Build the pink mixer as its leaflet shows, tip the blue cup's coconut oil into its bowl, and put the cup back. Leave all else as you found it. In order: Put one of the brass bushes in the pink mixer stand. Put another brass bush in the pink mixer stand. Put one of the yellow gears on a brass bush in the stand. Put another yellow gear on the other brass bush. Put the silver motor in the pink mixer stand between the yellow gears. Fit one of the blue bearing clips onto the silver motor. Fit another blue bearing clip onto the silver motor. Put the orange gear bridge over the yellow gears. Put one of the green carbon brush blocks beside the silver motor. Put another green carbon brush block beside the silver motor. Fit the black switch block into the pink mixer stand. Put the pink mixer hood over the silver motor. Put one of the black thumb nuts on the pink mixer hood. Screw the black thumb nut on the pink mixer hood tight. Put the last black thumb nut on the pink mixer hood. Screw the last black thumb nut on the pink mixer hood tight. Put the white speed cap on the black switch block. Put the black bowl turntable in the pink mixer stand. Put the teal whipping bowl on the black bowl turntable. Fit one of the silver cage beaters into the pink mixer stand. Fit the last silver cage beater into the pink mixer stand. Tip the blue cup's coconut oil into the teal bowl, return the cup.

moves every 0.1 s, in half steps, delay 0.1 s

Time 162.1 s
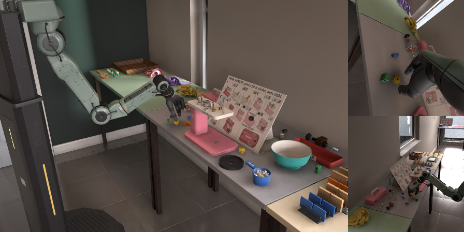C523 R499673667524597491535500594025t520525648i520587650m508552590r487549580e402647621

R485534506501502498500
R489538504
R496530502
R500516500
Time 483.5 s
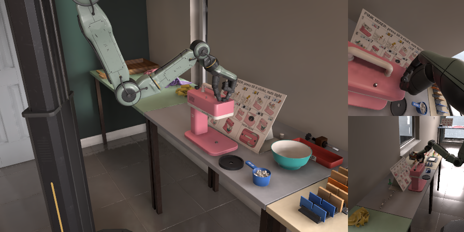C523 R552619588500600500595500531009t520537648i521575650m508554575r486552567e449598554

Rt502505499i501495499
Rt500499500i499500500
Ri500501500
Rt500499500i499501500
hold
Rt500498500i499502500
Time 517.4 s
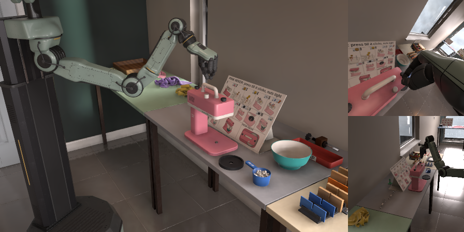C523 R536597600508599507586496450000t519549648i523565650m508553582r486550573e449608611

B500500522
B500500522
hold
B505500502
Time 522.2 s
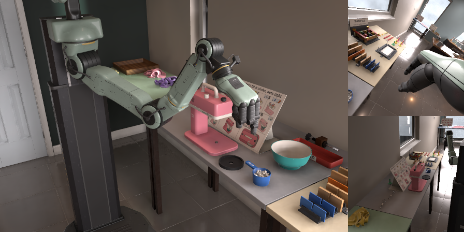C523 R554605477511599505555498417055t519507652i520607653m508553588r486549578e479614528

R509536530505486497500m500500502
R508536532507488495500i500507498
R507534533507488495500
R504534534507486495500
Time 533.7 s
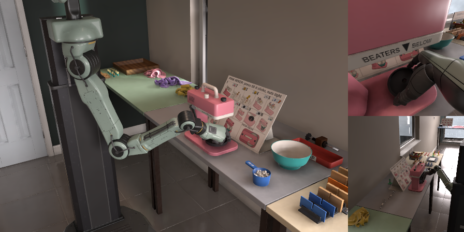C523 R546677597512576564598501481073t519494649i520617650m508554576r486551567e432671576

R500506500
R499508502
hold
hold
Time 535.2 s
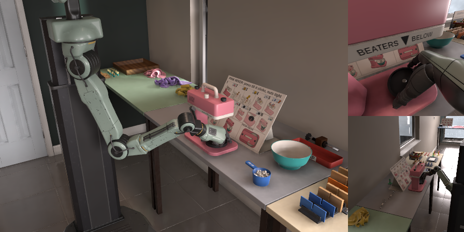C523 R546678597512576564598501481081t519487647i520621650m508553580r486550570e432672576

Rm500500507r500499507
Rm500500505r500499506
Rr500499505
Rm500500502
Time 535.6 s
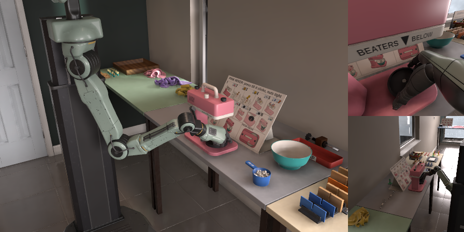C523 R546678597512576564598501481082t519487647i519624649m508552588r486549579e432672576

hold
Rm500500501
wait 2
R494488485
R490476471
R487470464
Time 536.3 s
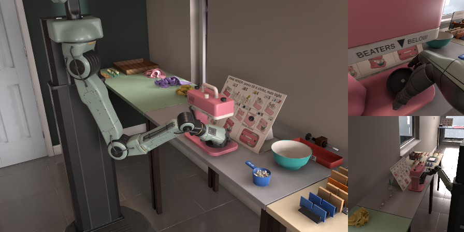C523 R545675594512576564598501481082t519487647i519624649m508552589r486549579e432671575

R487472462
R485484458
R485498452
R485504452
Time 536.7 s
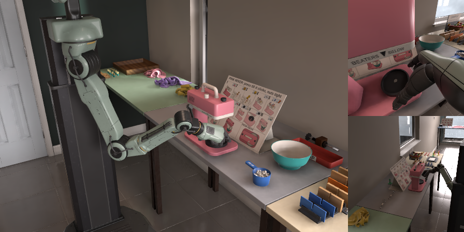C523 R542672584512576564598500481082t519487647i519624649m508552589r486549579e432671572

R487504459
R490502477
hold
R500500500
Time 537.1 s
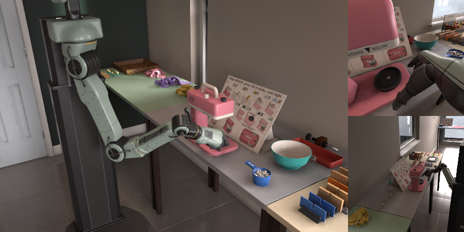C523 R540672578512576564598501481082t519487647i519624649m508552589r486549579e431671570

hold
Rt501500500
Ri502501500m500500505
Ri505501500m499503524
Ri508501500m498528549
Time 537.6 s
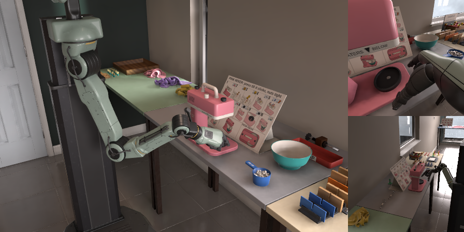C523 R540672578512576564598501481082t520487647i522625649m508552598r486549579e432671570

Ri508501500m500564552
Ri506501500m501561533
Rm502542510
Rm501519500
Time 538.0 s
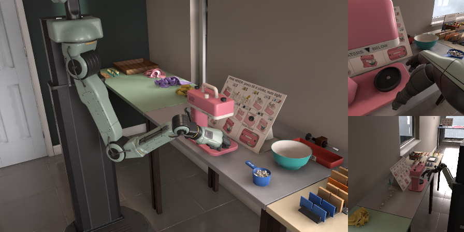C523 R540672578512576564598501481115t520487647i530626649m508616650r486549579e432671570

hold
hold
hold
hold
hold
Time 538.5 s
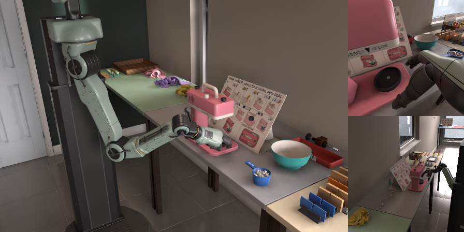C523 R540672578512576564598501481115t520487647i530626649m508625650r486549579e432671570

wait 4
R515500494495500496500t500509501i500493501m500496500
R528498487492502491500t500512501i500490501m500493500
R535494485489502488500t499514501i500488501m500490500
R537492483487502490500t499512500i500490500m500490500
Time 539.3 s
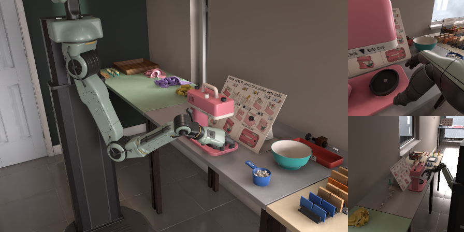C523 R546672576516579560598494481099t520499648i530615650m508618650r486549579e434670569

R535490485486502489500t500511500i500490500m500489500
R534488483484502488500t500511500i500489500m500489500
R534486483486502489500t500511500i500489500m500489500
R535486482486502489500t500511500i500489500m500489500
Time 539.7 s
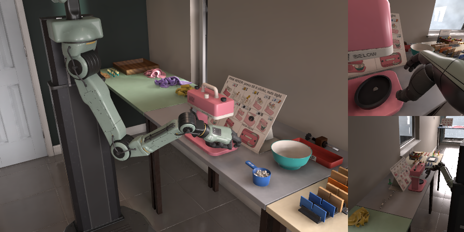C523 R554669572523583551597484481071t519513648i530601650m508604650r486549579e438669569

R535486482486502489500t500511500i500489500m500489500
R532486482486502489500t500509500i500489500m500489500
R532486482486502489500t500508500i500489500m500489500
R532484482485502490500t500508500i500493500m500489500
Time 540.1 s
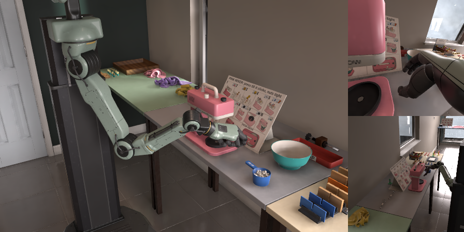C523 R562666567531586541595474482045t519524648i530587650m508590650r486549579e443667568

R532484482485500490500t500507500i500495500m500495500
R532486482486500489500t500502500i500496500m500495500
R532486482486502489500t500502500m500496500
R532486482485502490500t500502499i500497499m500497499
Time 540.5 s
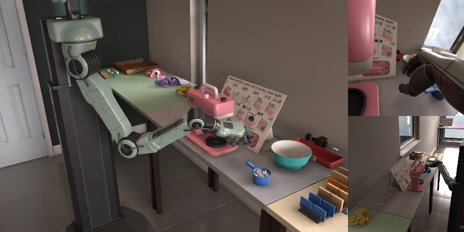C523 R569663563537587532593465485033t519530649i530581650m508582650r486549579e447665567

R533486481485502490500t500499500i500499500m500499500
R533486481486502489500t500501500i500499500m500499500
R533488481486500489500t501506499i500497499m500497499r500500499
R534486483485500490500t500500501i500501500m501500500r500500501
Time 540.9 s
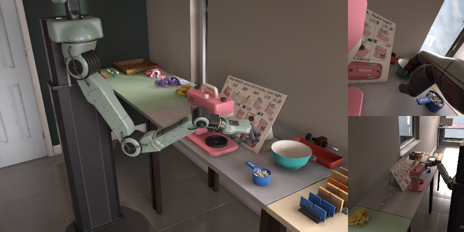C523 R577660558544587522590457489029t519532648i530579650m508580649r486549579e451662566

R534486483485502490500t500499500
R534488483485502490500
R535488485483502489500
R536492487483504489500
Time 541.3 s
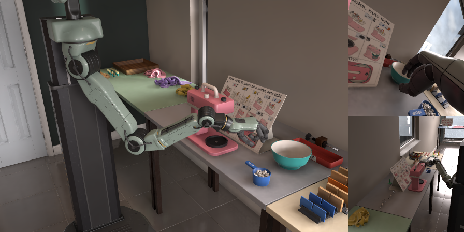C523 R586658554551586510586450494031t519531648i530581650m509581650r486549580e455660566

R537496489483504489500
R536504490486502489500
R529514492491502493500
R521520496494502495500
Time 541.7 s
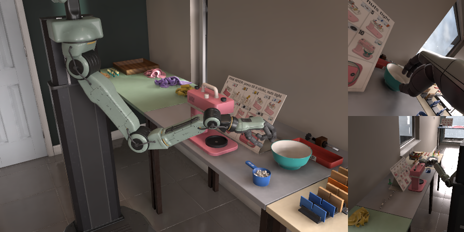C523 R594658551556583501583444498031t519531648i530581650m509581650r486549580e458658566

R511512499
hold
R500498500500500500500
R500500500
R502502501
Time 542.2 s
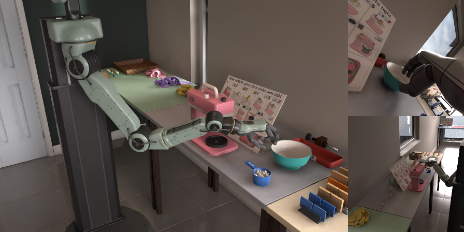C523 R595660551557582499582443499031t519531648i530581650m509581650r486549580e459658567

R506514502
R512524502
R516530500
R516530500
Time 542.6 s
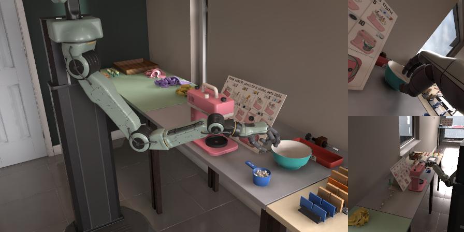C523 R598665551557582500582443499031t519531648i530581650m509581650r486549580e459657567

R513528500
R510524500
R504512501
hold
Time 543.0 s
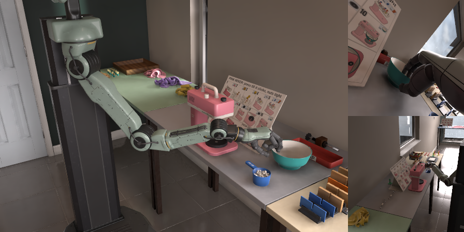C523 R600669551557582499582443499031t519531648i530581650m509581650r486549580e460656567

R500500500
Ri500498500m500499500
Rt500504500i500495500m500495500
hold
Ri500495500m500495500
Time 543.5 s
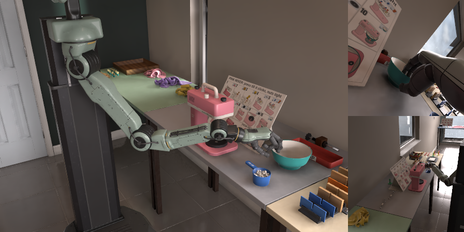C523 R600670551557582499582443499024t519534648i530577650m509577650r486549580e460656567

Rt500503500i500495500m500495500
Ri500495500m500495500
Rt500503500i500495500m500495500
Rt500503500i500495500m500495500
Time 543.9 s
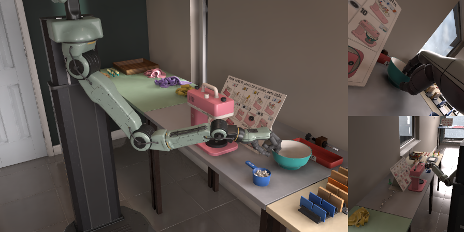C523 R600670551557582499582443499016t520537648i530571650m509571650r486549580e460656567

Rt500503500i500495500m500495500
Rt500503500i500494500m500495500
Rt500503501i500499500m500495500
Rt500504501m499495500
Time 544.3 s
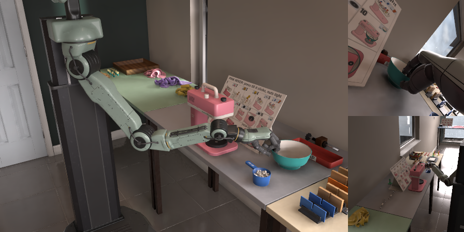C523 R600669551557582499582443499007t520540649i531566651m509565650r486549580e460656567

Rt500504500m499499500
Rt500506500
Rt500506498i500497499m500497498r500500499
Rt501513495i499492497m500492496r500500497
Rt501515494i499492497m499490495r500500496
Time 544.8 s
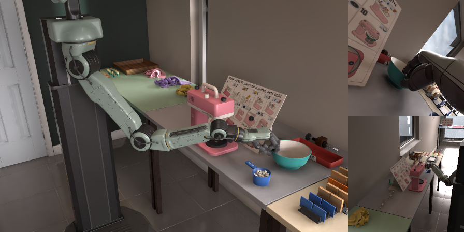C523 R600670551557582499582443499000t520545648i531565649m508563650r486549578e460656567

Rt501517494i498492497m499489495
Rt502518494i498492497r500500497
Rr500500497
Rr500500497
R498496499r500501497
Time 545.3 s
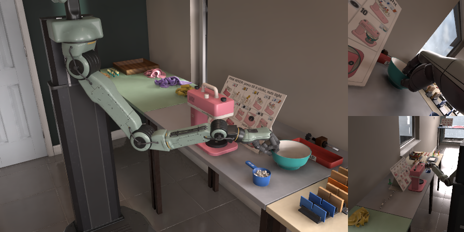C523 R600670551557582499582443499000t520545648i530564649m509563650r486549574e460656567

R500484500r500501497
R500472500
R497458500r500501497
R494452501498500499500
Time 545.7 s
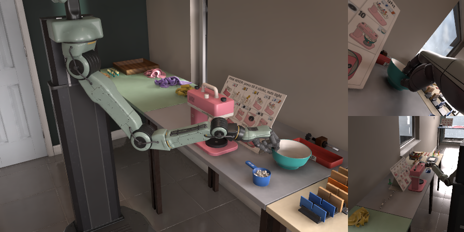C523 R600666551557582500582443499000t520545648i530565650m509563650r486550571e461656567

R479454501499498494500t502521492i498490496m498488493r500501497
R461462504499496492500t502523491i498489496m498487493r500501498
R437472506500492490500t503526490i498488495m498486492
R418482509500488490500
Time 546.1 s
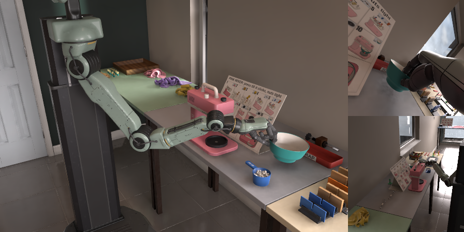C523 R594656552560580500580440501000t520546648i530565650m507563650r486551567e455660567

R409494512501482493500t503525490
R406504512501476498500
R407510518502470501500
R409510522502464501500
